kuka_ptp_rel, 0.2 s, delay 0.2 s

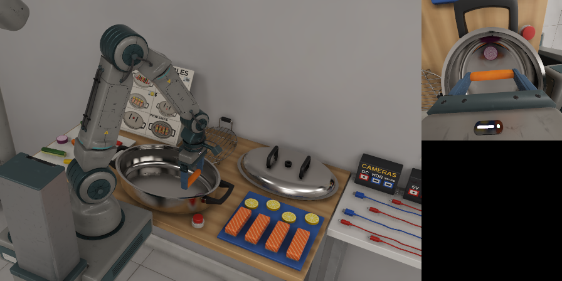R joints 34 13 3 135 -1 33 -117, 348 -175 91, -1 1 -100, -100 6 1, 93. Torso joints 560. Base. Camera -764 -697 1067, 77 32 -56, 41 -91 4

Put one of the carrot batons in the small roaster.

PTP_REL {A1 -1.35, A2 3.47, A3 -1.56, A4 0.34, A5 1.15, A6 -3.83, A7 -1.16}
GRIP(89.8)
